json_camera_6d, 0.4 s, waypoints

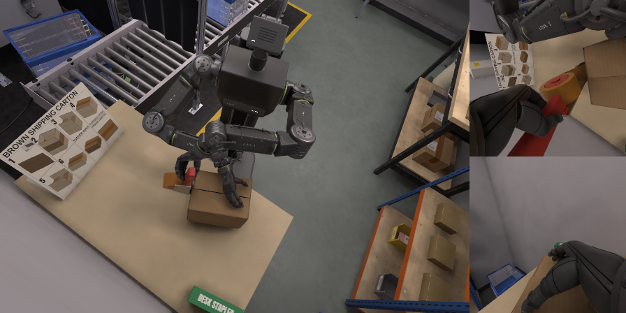R 35 159 1062, 62 60 50, -19 74 -65, 81, tips 19 -9 103, 18 90 104, 3 89 105, -11 90 102, -20 79 89. L -164 76 898, -20 96 18, 80 26 -54, 10, tips 26 -31 102, 14 -58 106, 3 -48 104, -10 -43 100, -23 -46 91. Base. Camera 1972, 18 -47 -87
{"right": {"position": [0.035, 0.159, 1.062], "rotation": [0.761, -0.309, -0.571, -0.189, 0.736, -0.650], "gripper": 0.081, "thumb": [0.019, -0.009, 0.103], "index": [0.018, 0.090, 0.104], "middle": [0.003, 0.089, 0.105], "ring": [-0.011, 0.090, 0.102], "little": [-0.020, 0.079, 0.089]}, "left": {"position": [-0.164, 0.076, 0.898], "rotation": [0.569, -0.037, 0.822, 0.799, 0.264, -0.541], "gripper": 0.010, "thumb": [0.026, -0.031, 0.102], "index": [0.014, -0.058, 0.106], "middle": [0.003, -0.048, 0.104], "ring": [-0.010, -0.043, 0.100], "little": [-0.023, -0.046, 0.091]}, "base": [0.000, 0.000, 0.000]}

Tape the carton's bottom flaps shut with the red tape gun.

{"right": {"position": [0.034, 0.162, 1.066], "rotation": [0.763, -0.306, -0.570, -0.188, 0.738, -0.648], "gripper": 0.081, "thumb": [0.011, -0.006, 0.103], "index": [0.019, 0.089, 0.104], "middle": [0.003, 0.089, 0.106], "ring": [-0.011, 0.090, 0.102], "little": [-0.022, 0.073, 0.091]}, "left": {"position": [-0.171, 0.055, 0.911], "rotation": [0.494, -0.035, 0.869, 0.846, 0.248, -0.472], "gripper": 0.000, "thumb": [0.012, -0.065, 0.081], "index": [0.016, -0.026, 0.092], "middle": [0.004, -0.039, 0.100], "ring": [-0.010, -0.043, 0.100], "little": [-0.023, -0.046, 0.091]}, "base": [0.000, 0.000, 0.000]}
